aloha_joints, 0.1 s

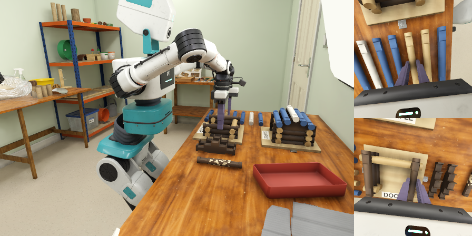R joints 117 15 -112 103 -66 71 -100, 397 -22 67, 0 1 -100, -3 -100 -1, 23. L joints 109 67 -113 118 94 -82 -44, 394 312 19, 0 0 -100, -100 4 0, 23. Torso joints 215. Base. Camera 489 -1011 404, -28 92 -29, 96 28 -2
[1.907, 1.175, -1.972, 2.051, 1.639, -1.433, -0.763, 0.18, 2.041, 0.261, -1.950, 1.791, -1.156, 1.246, -1.737, 0.18, 0.215, 0.000, 0.000, 0.000]

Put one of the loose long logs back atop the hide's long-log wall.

[1.904, 1.175, -1.975, 2.051, 1.636, -1.429, -0.762, 0.13, 2.040, 0.253, -1.949, 1.784, -1.154, 1.255, -1.746, 0.31, 0.215, 0.000, 0.000, 0.000]
